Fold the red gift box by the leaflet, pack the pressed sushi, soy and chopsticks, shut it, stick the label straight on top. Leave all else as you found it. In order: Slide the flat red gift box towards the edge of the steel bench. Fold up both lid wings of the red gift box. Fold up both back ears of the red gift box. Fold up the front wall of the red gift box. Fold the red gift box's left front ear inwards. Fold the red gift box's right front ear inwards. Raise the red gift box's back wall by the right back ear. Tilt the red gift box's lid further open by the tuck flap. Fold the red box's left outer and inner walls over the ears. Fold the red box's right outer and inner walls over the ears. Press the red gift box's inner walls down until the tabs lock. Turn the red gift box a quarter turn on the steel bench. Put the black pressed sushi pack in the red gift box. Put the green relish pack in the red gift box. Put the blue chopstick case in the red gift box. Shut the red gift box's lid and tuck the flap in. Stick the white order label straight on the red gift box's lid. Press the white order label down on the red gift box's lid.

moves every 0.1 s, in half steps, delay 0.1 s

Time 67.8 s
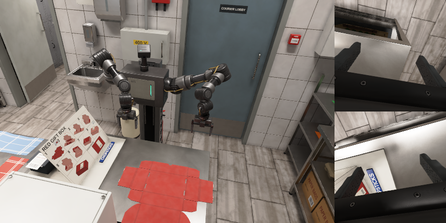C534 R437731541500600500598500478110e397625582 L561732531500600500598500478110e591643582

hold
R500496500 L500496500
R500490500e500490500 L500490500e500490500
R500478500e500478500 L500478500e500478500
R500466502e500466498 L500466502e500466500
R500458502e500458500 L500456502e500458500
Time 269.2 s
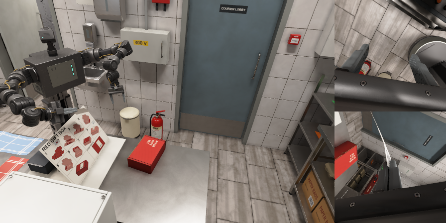C534 R378667496562529573471422555000e285650504 L408727611514598485401513489080e415640676

B500500508
B500500518
B500500529
R504498504 L503500504 B500500538
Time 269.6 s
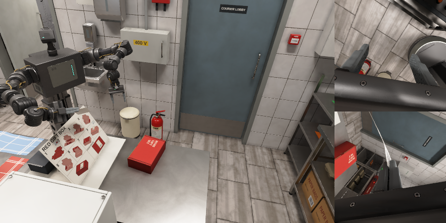C534 R382667498560529574470422555000e288650504 L409727614515598485402513487080e415640679

L502500505 B500500546
B500500554
R501500503 B500500562
R501500503 B501500568
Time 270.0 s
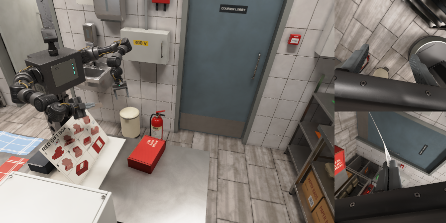C534 R401667513550529581464422551000e307650507 L412727632516598487404513474080e410640697

L500500503 B501500573
B501500578
R502500504 B500500582
B501500584
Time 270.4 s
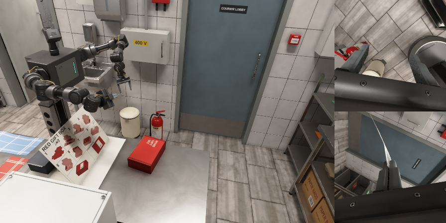C534 R427668542533529590454422542000e337651517 L414727661519598491411513455080e398640724

B501500586
B501500586
B501500584
R499498498 B501500582
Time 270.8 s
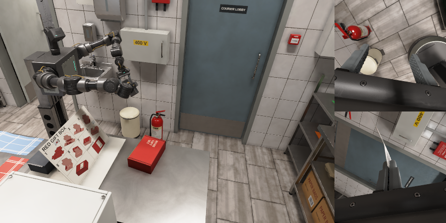C534 R449668583510529595445422530000e368651536 L408727694520598496425513435080e377640752

B501500579
B501500574
B501500570
B500499562
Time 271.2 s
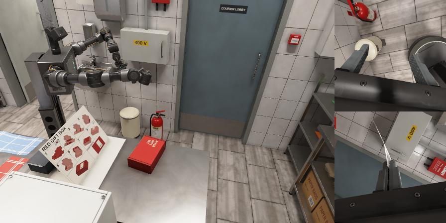C534 R461667625488529595440422516000e392650561 L395727724521598500442513420080e351640773

R499500496 B500499556
B501499547
L500498498 B501499538
R501500496 B501499530
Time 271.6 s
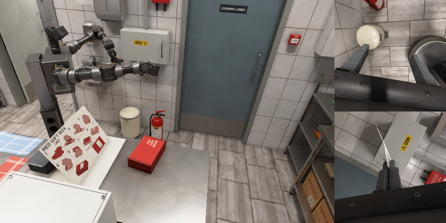C534 R463667653474529592438422507000e406650581 L383727741521598504455513412080e331640784

L502500496 B501499521
R500500496 B501499510
R500500494 L502500496 B502499501
B508499491
